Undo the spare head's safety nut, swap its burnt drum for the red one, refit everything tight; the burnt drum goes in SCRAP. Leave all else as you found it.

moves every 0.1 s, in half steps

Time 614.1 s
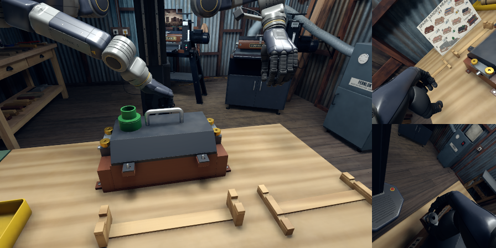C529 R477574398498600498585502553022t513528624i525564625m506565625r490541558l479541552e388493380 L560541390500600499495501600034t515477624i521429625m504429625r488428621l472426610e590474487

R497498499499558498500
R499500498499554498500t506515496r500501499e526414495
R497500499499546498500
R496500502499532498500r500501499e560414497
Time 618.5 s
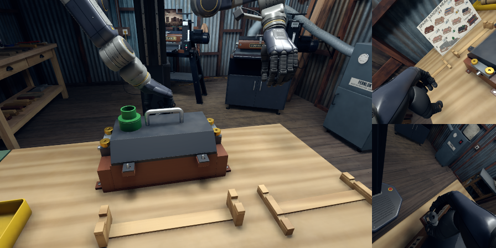C529 R477574398499600498581502559032t515524625i524570626m506570626r490540566l479539559e416458382 L560541390500600499495500600034t515477624i521429625m504429625r488428621l472426610e590474487

R502498504500428500500e509536485
R498498501501402502500e515558480
R496500500501394502500e521574478
R497500499499392503500e531578482
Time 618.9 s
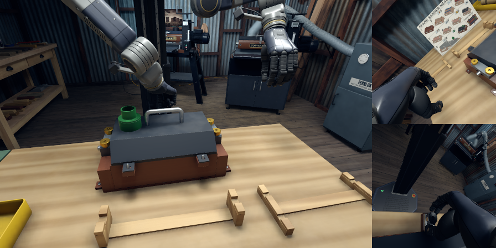C529 R477574398500600499521501598031t516524625i524570626m506570626r490540566l479539559e419469378 L560541390500600499495500600034t515477624i521429625m504429625r488428621l472426610e590474487

R498500501499392503500e548572489
R498500501499392503500
R501500502500390500500t499497500
R502500504500390500500t498496500
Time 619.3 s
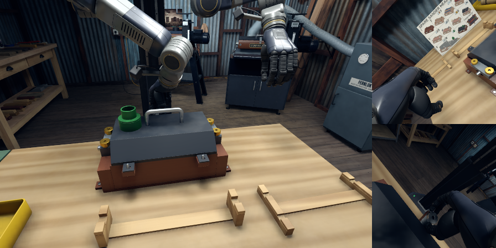C529 R478574398501600498442502582029t516526624i524570626m506570626r490540566l479539559e432479378 L560541390500600499495501600034t515477624i521429625m504429625r488428621l472426610e589473487

R500500504501390502500t498495500
R499500503501396502500
R497500503501408502500t499500500
R497498503498432501500t500505500i500493500m500494500
